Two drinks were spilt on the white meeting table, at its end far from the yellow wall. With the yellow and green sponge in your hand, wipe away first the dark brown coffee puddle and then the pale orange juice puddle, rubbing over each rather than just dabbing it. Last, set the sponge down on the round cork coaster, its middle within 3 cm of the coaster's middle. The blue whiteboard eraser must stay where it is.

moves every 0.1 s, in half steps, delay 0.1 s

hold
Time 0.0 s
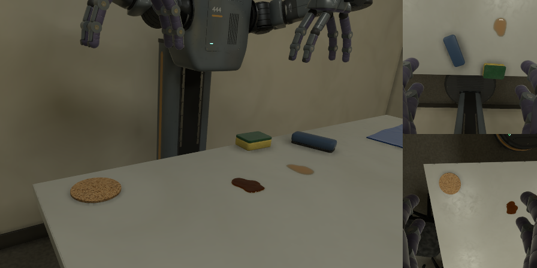C518 R467508413500600500582500557151t522413676i522587676m478587676r478413676e395458489 L582513474500600500418500443152t522588676i522412676m478412676r478588676e637463563

hold
hold
hold
hold
hold
R500500500
L500500500
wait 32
R502500502
R503506505500496500500
R505516511502488500500
R509528519504482501500e493526495
R517536526504476499500e491534495
R524544532504468499500e493538491
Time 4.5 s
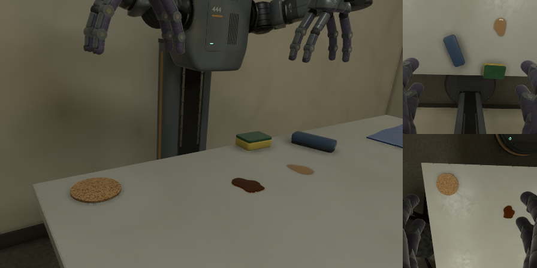C518 R469513416500600502576499565151t522413676i522587676m478587676r478413676e394463488 L582513474500600500418500443152t522588676i522412676m478412676r478588676e637463563

R531548539504462499500e493544489
R540552546504456499500e496548485
R547552553504450499500e500550482
R554552560505446497500e505554478
R560548563503442496500e509554475
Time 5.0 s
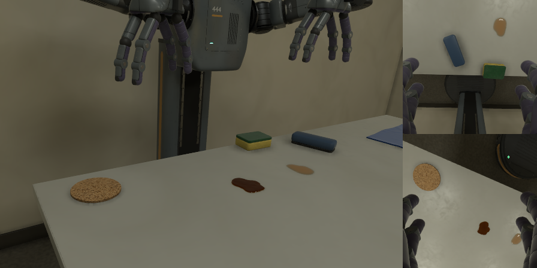C518 R480527429500600506543495590151t522413676i522587676m478587676r478413676e393476484 L582514474500600500418500443152t522588676i522412676m478412676r478588676e637463563

R564540565501440496500e514550472
R563536569498440498500e518546472
R561530569498442498500e522544471
R558524564498444498500e522538471
R552518560496448497500e524528473 Le500496500
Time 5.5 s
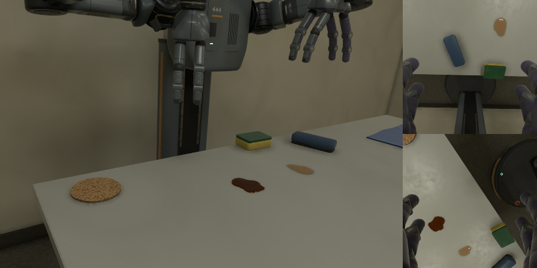C518 R497537447499600505487495599151t522413676i522587676m478587676r478413676e399489475 L582513474500600500418500443152t522588676i522412676m478412676r478588676e637463563

R545514555496454497500e522522475
R538510550496460497500e517516480
R527506538496468497500
R519504527496478497500
R510502515498486500500
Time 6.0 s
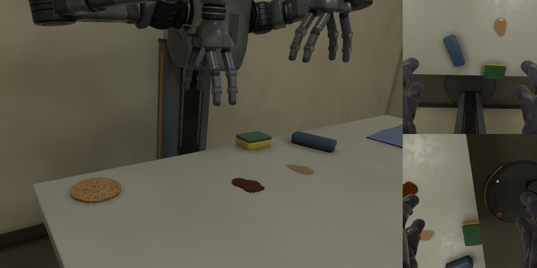C518 R507540459500600500451500587151t522413676i522587676m478587676r478413676e404493470 L582513474500600500418500443152t522588676i522412676m478412676r478588676e637463563

R503500506
hold
hold
hold
R500500500
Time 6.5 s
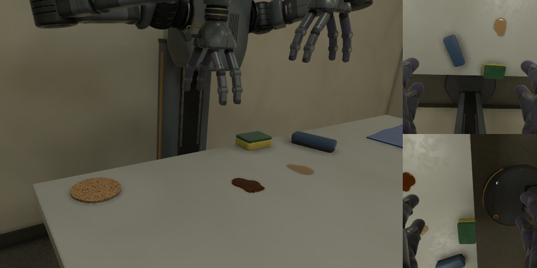C518 R508540461500600500447500585151t522413676i522587676m478587676r478413676e404493470 L582513474500600500418500443152t522588676i522412676m478412676r478588676e637463563

hold
hold
hold
hold
hold
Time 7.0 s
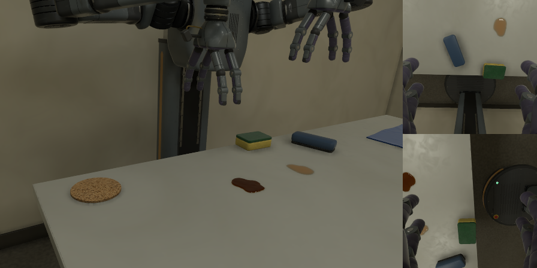C518 R508540461500600500447500585151t522413676i522587676m478587676r478413676e404493470 L582513474500600500418500443152t522588676i522412676m478412676r478588676e637463563

hold
hold
hold
hold
hold
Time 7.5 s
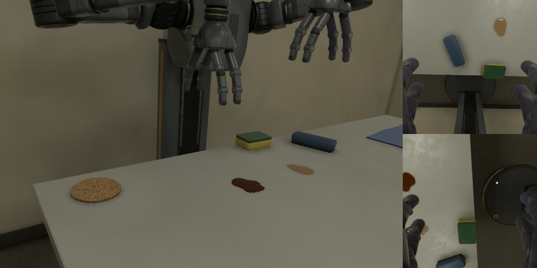C518 R508540461500600500447500585151t522413676i522587676m478587676r478413676e404493470 L582513474500600500418500443152t522588676i522412676m478412676r478588676e637463563

hold
hold
hold
hold
hold
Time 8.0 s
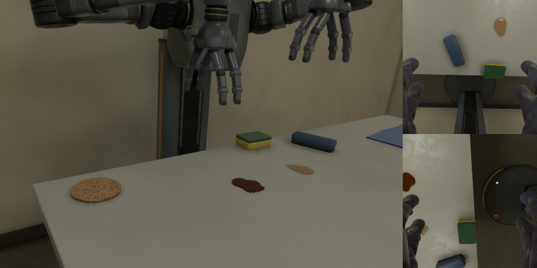C518 R508540461500600500447500585151t522413676i522587676m478587676r478413676e404493470 L582513474500600500418500443152t522588676i522412676m478412676r478588676e637463563

hold
hold
hold
hold
hold
